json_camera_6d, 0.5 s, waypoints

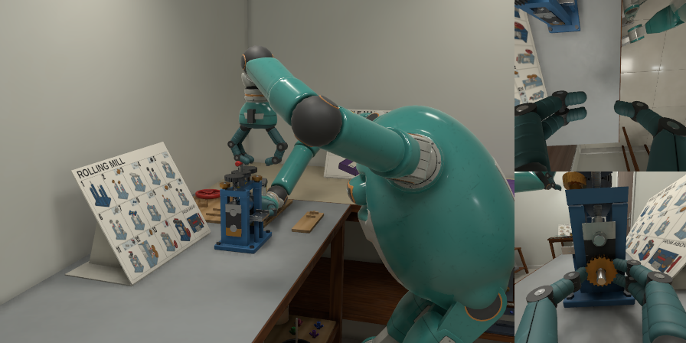R -15 124 1791, -33 18 -93, -94 -7 32, 32, tips 0 -25 144, 12 25 145, -12 23 145. L 3 -15 1419, 1 98 21, 90 8 -42, 34, tips 0 26 130, 12 -25 130, -12 -25 130. Base. Camera 1369, -1 -98 -22
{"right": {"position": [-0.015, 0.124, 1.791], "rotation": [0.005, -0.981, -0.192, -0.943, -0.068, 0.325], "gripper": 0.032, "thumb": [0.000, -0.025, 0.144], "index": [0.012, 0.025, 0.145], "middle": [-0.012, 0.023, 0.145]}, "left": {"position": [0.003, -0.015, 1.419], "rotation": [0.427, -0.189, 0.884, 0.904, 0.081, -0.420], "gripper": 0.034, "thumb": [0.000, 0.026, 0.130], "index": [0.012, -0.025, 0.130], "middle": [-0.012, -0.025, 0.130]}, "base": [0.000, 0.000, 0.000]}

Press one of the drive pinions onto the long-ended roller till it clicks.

{"right": {"position": [-0.016, 0.124, 1.787], "rotation": [0.004, -0.982, -0.190, -0.946, -0.066, 0.319], "gripper": 0.017, "thumb": [0.000, 0.007, 0.129], "index": [0.012, -0.001, 0.137], "middle": [-0.012, -0.002, 0.136]}, "left": {"position": [0.001, -0.014, 1.417], "rotation": [0.427, -0.192, 0.884, 0.904, 0.081, -0.420], "gripper": 0.034, "thumb": [0.000, 0.026, 0.130], "index": [0.012, -0.025, 0.130], "middle": [-0.012, -0.025, 0.130]}, "base": [0.000, 0.000, 0.001]}
